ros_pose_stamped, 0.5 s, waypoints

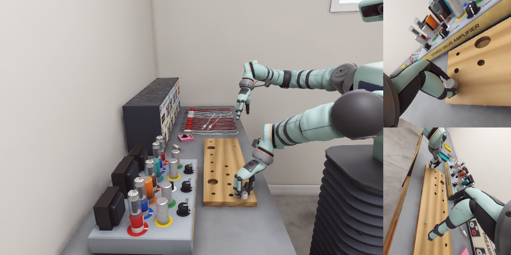R 489 -225 181, 1 1 -100, 57 82 1, 61, tips 13 -11 103, 13 89 104, 5 37 62. L 533 123 35, 1 0 -100, -86 -51 0, 12, tips 13 -22 105, 13 -57 105, 5 -37 62. Base. Camera 656 765 494, 5 -94 -35, -100 -4 -3
right_pose: {position: {x: 0.4889, y: -0.2248, z: 0.1814}, orientation: {x: 0.299, y: 0.954, z: 0.003, w: 0.002}}
right_gripper: {position: 0.0607}
right_thumb: {thumb_x: 0.0130, thumb_y: -0.0105, thumb_z: 0.1033}
right_index: {index_x: 0.0130, index_y: 0.0889, index_z: 0.1039}
right_middle: {middle_x: 0.0053, middle_y: 0.0368, middle_z: 0.0624}
left_pose: {position: {x: 0.5334, y: 0.1235, z: 0.0348}, orientation: {x: -0.869, y: 0.494, z: -0.003, w: 0.001}}
left_gripper: {position: 0.0119}
left_thumb: {thumb_x: 0.0126, thumb_y: -0.0224, thumb_z: 0.1046}
left_index: {index_x: 0.0128, index_y: -0.0571, index_z: 0.1054}
left_middle: {middle_x: 0.0051, middle_y: -0.0367, middle_z: 0.0623}
base: {forward: 0.0000, left: 0.0000, turn_left: 0.000}

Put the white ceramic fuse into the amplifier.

right_pose: {position: {x: 0.4971, y: -0.2249, z: 0.1458}, orientation: {x: 0.299, y: 0.954, z: 0.003, w: 0.002}}
right_gripper: {position: 0.0364}
right_thumb: {thumb_x: 0.0130, thumb_y: 0.0023, thumb_z: 0.0975}
right_index: {index_x: 0.0130, index_y: 0.0764, index_z: 0.0994}
right_middle: {middle_x: 0.0053, middle_y: 0.0365, middle_z: 0.0624}
left_pose: {position: {x: 0.5335, y: 0.1333, z: 0.0659}, orientation: {x: -0.878, y: 0.479, z: -0.002, w: 0.001}}
left_gripper: {position: 0.0000}
left_thumb: {thumb_x: 0.0136, thumb_y: -0.0284, thumb_z: 0.1033}
left_index: {index_x: 0.0138, index_y: -0.0519, index_z: 0.1041}
left_middle: {middle_x: 0.0052, middle_y: -0.0368, middle_z: 0.0572}
base: {forward: 0.0002, left: 0.0002, turn_left: 0.000}
